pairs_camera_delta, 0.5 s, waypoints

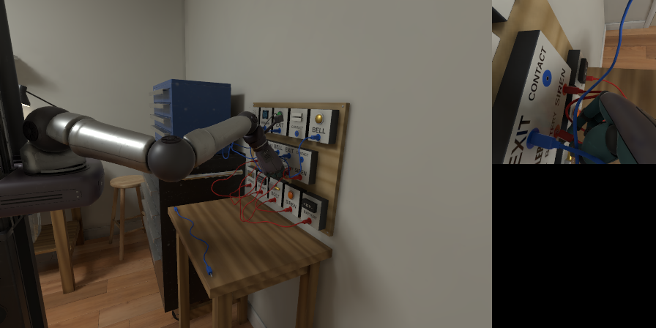R 135 28 921, 39 43 82, 36 75 -56, 0, tips 5 36 123, 16 56 126, 7 44 68, -10 41 60, -22 40 55. Base. Camera 456, 4 -97 -23

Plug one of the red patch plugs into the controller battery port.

position x=+5 y=+1 z=+3 rotation rx=+0.3 ry=-0.1 rz=-0.6 grip=+1 thumb thumb_x=+11 thumb_y=+19 thumb_z=-6 index index_x=+4 index_y=-22 index_z=-10 middle middle_x=+0 middle_y=+0 middle_z=-2 ring ring_x=+0 ring_y=+1 ring_z=-2 little little_x=+1 little_y=+0 little_z=-1 | base forward=+0 left=+0 turn_left=+0.0
